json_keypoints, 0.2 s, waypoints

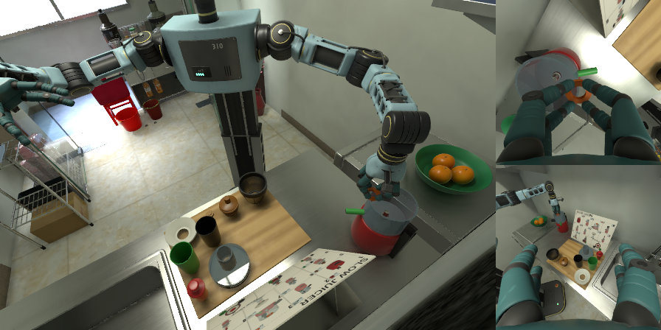R 526 -273 556, 17 88 -45, 97 -23 -10, 112, tips 19 -66 131, 19 66 131, -19 66 131, -19 -66 131. L 468 505 260, 0 -1 -100, -22 -98 1, 9, tips 19 13 130, 19 -13 130, -19 -12 130, -19 13 131. Base. Camera 894 287 825, -65 -19 -73, -15 98 -12
{"right": {"points": [506.4, -378.0, 609.9, 462.6, -257.3, 562.6, 590.0, -288.1, 549.5], "thumb": [18.6, -65.8, 131.2], "index": [18.6, 65.7, 131.2], "middle": [-18.6, 65.7, 131.2], "ring": [-18.6, -65.7, 131.2]}, "left": {"points": [468.6, 506.5, 379.8, 465.1, 490.8, 260.0, 471.5, 519.2, 259.6], "thumb": [19.3, 12.6, 130.3], "index": [18.6, -12.7, 129.9], "middle": [-18.6, -12.4, 130.2], "ring": [-18.6, 13.0, 130.5]}, "base": [0.0, 0.0, 0.000]}

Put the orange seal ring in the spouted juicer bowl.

{"right": {"points": [506.7, -377.5, 609.9, 462.9, -256.7, 562.5, 590.3, -287.5, 549.5]}, "left": {"points": [470.9, 568.4, 356.3, 468.7, 558.1, 236.4, 472.2, 577.7, 236.3], "thumb": [18.6, 8.1, 128.2], "index": [18.6, -5.3, 127.1], "middle": [-18.6, -4.9, 127.5], "ring": [-18.6, 4.9, 127.5]}, "base": [0.3, 0.0, 0.000]}
